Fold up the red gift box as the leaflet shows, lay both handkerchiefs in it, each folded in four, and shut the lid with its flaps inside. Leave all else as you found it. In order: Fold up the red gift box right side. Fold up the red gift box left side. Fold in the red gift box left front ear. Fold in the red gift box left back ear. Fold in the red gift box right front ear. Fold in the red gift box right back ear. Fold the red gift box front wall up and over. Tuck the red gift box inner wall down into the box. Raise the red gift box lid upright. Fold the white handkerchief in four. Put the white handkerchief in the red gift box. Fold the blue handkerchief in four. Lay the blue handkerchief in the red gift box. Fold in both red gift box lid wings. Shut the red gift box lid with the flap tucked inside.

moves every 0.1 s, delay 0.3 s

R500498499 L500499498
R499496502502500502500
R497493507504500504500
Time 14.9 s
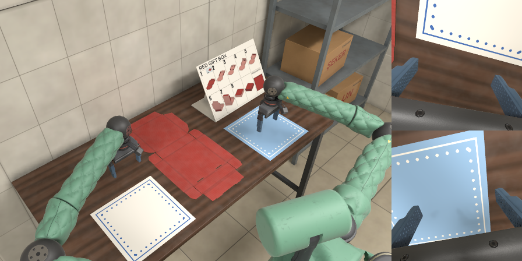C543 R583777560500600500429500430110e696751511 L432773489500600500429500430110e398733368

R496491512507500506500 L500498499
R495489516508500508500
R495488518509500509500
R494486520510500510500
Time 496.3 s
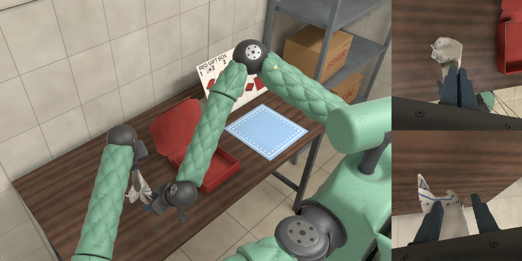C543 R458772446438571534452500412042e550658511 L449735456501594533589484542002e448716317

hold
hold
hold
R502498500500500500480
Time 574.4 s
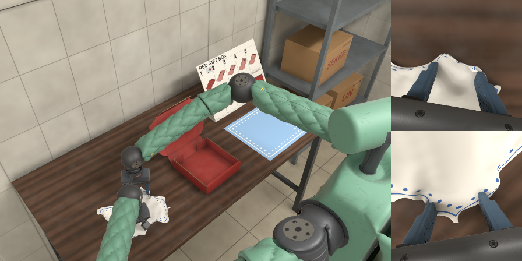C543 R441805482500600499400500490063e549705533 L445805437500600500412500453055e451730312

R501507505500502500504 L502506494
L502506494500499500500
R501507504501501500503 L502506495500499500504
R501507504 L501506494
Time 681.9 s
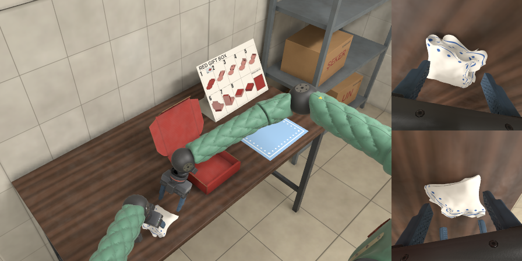C543 R476790458472594481582513444076e604704514 L461795442515592536408500538077e451693305

R514493496508506507500e502491502 L501495507497502501500
R515495494509506507500e500494501 L501495507497502502495e501500520
R517498491510505507500 L500496506497502502500e501498519
R518498489511505507497 L501494507497501502496e500496520
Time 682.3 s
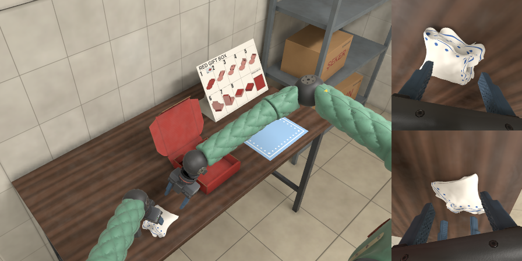C543 R481784458461592495575528440069e609697518 L460794444514593533408500540068e451692308

R520500487511505507500 L502497506497501501500
R521501486511505507500 L502497505497502501496
R522501485511505507500 L503497504497502502500
R522501483512505507496 L504498504497502502495
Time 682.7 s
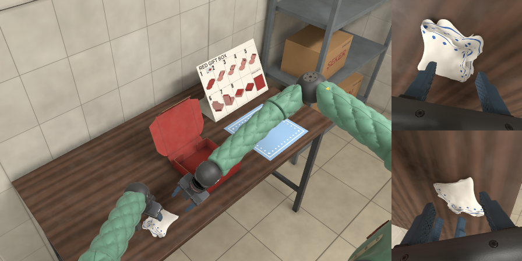C543 R487784455452587511566544439066e611694519 L460792447513595528409500542059e451690314

R522501483512505507500e488511493 L504499503497502502500
R521501484511505507500e487511492 L504500502497501501496
R520501485511505508500e486513491 L504499502497501501500
R518502486511505508500e484513490 L505500502497502501496
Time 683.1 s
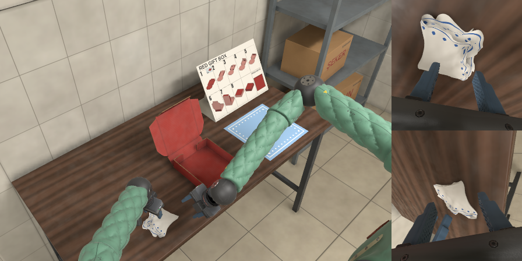C543 R496784448445579528557560444062e609698518 L461792449512596524410500545050e451689318

R515502487511504508500 L505500503497502502500
R514503488511502508497 L504500503497501502496
R513506487511501509500 L504500502497501502500
R513508487511501509496 L505500502497502501497
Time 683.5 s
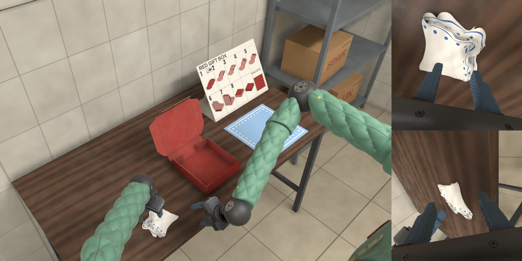C543 R503785442439566544545574451062e604702515 L462792450511597520412500547042e451688322

R512510486511501509500 L505501503497502501500
R512511487511501509500e482519484 L504501502497501501497
R510512488510501509500e482519483 L504501502498501502500
R509512489510501509500e483519483 L504501502498501501500
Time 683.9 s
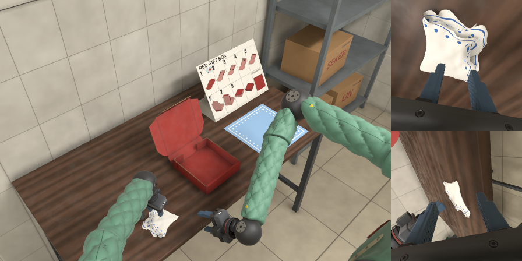C543 R508788437433551554535586462058e598708510 L464793451509598515413501549035e452687326

R507513491510501509500e484518484
R505512493510501509500e485519483
R502513495509501508500e494526488
R501512497509500508500e503534491
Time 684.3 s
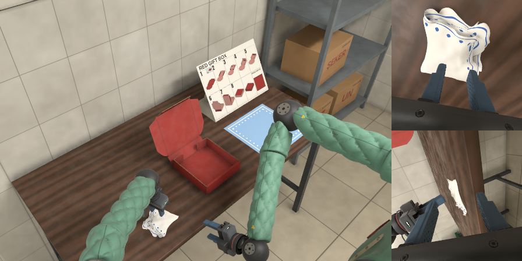C543 R512794432428533561523594475058e590715503 L465794452508599512413501550032e452687329

R501513498509500508500e508538493
R500513499509500508500e510538493
R499513499508500508500e510535493
R500513498508500507500e511534493
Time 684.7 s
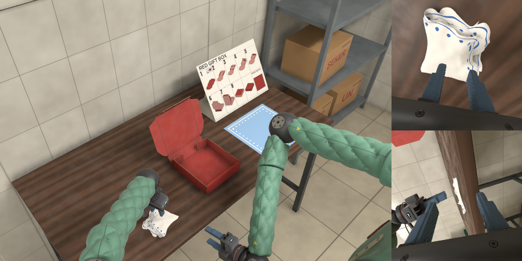C543 R512799430426516565511599488058e587725498 L465794452508599512413501550032e452687330

R501508498505500505500e507522495
R501503499e503509498
Re501502500
hold
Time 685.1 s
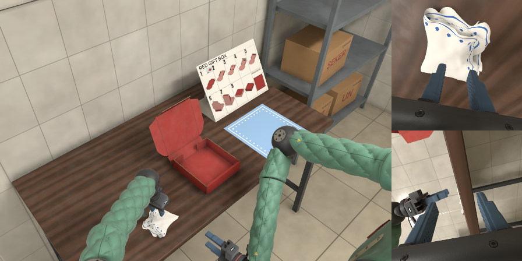C543 R512805430425501566501600499058e591740495 L465794452508599512413501550032e452687330

L501499500499501501497
L501501501498501502500
L501504502497500502500
L501506503497499503496
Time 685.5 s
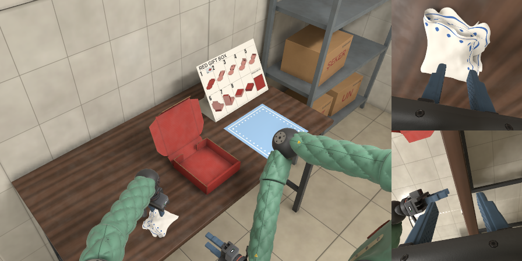C543 R511806430425500566500600500058e592742494 L465794452508599512413501550032e452687330

L501508503496500503494
L501509503496500503500
L500510502496500503500
L500511501496500503500
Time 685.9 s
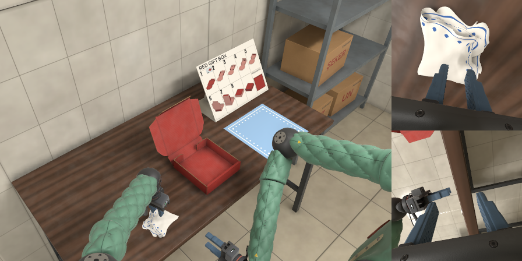C543 R511806430425500566500600500058e592742494 L464797453505600508413500550023e452687333

L501512501497500502500e504507519
L501512501498500502500
L501511501
L501507501499500501497
